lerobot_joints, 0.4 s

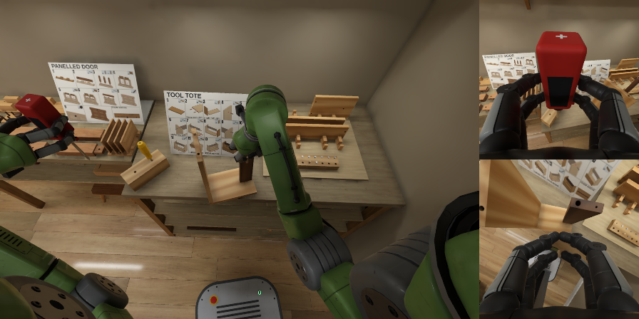R joints -16 -26 81 75 59 -145 145, 484 -76 1128, 30 10 -95, 34 -94 1, 0, tips 19 -6 146, 18 7 146, -18 10 147, -18 -10 147. L joints 51 -26 77 83 99 -111 83, 505 371 1286, 88 -32 -34, -34 -94 0, 35, tips 19 25 146, 18 -25 145, -18 -25 145, -18 25 146. Torso joints 832. Base. Camera 102 -8 1666, 55 -8 -83, -13 -99 0
{"right_j1.pos": -16.1, "right_j2.pos": -26.2, "right_j3.pos": 80.9, "right_j4.pos": 75.2, "right_j5.pos": 59.0, "right_j6.pos": -145.4, "right_j7.pos": 144.6, "right_grip.pos": 0, "right_thumb_x.pos": 18.8, "right_thumb_y.pos": -5.8, "right_thumb_z.pos": 146.0, "right_index_x.pos": 18.4, "right_index_y.pos": 7.2, "right_index_z.pos": 146.0, "right_middle_x.pos": -18.4, "right_middle_y.pos": 9.8, "right_middle_z.pos": 147.2, "right_ring_x.pos": -18.4, "right_ring_y.pos": -10.1, "right_ring_z.pos": 147.2, "left_j1.pos": 51.5, "left_j2.pos": -26.4, "left_j3.pos": 77.3, "left_j4.pos": 82.9, "left_j5.pos": 99.1, "left_j6.pos": -111.3, "left_j7.pos": 82.9, "left_grip.pos": 27, "left_thumb_x.pos": 19.1, "left_thumb_y.pos": 25.2, "left_thumb_z.pos": 146.3, "left_index_x.pos": 18.4, "left_index_y.pos": -25.4, "left_index_z.pos": 145.3, "left_middle_x.pos": -18.4, "left_middle_y.pos": -25.4, "left_middle_z.pos": 145.0, "left_ring_x.pos": -18.4, "left_ring_y.pos": 25.2, "left_ring_z.pos": 146.2, "t1.pos": 831.7, "forward.pos": 0.0, "left.pos": 0.0, "turn_left.pos": 0.0}

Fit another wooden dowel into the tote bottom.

{"right_j1.pos": -26.7, "right_j2.pos": -14.3, "right_j3.pos": 83.6, "right_j4.pos": 60.5, "right_j5.pos": 57.0, "right_j6.pos": -144.9, "right_j7.pos": 149.5, "right_grip.pos": 0, "right_thumb_x.pos": 18.8, "right_thumb_y.pos": -3.5, "right_thumb_z.pos": 145.0, "right_index_x.pos": 18.4, "right_index_y.pos": 4.1, "right_index_z.pos": 144.8, "right_middle_x.pos": -18.4, "right_middle_y.pos": 3.2, "right_middle_z.pos": 144.8, "right_ring_x.pos": -18.4, "right_ring_y.pos": -3.7, "right_ring_z.pos": 144.0, "left_j1.pos": 51.5, "left_j2.pos": -26.4, "left_j3.pos": 77.4, "left_j4.pos": 82.8, "left_j5.pos": 99.3, "left_j6.pos": -111.4, "left_j7.pos": 83.0, "left_grip.pos": 16, "left_thumb_x.pos": 18.9, "left_thumb_y.pos": -12.0, "left_thumb_z.pos": 128.2, "left_index_x.pos": 15.4, "left_index_y.pos": 25.6, "left_index_z.pos": 112.3, "left_middle_x.pos": -21.4, "left_middle_y.pos": 24.6, "left_middle_z.pos": 113.0, "left_ring_x.pos": -21.4, "left_ring_y.pos": -24.7, "left_ring_z.pos": 116.2, "t1.pos": 831.8, "forward.pos": 0.0, "left.pos": 0.0, "turn_left.pos": 0.0}
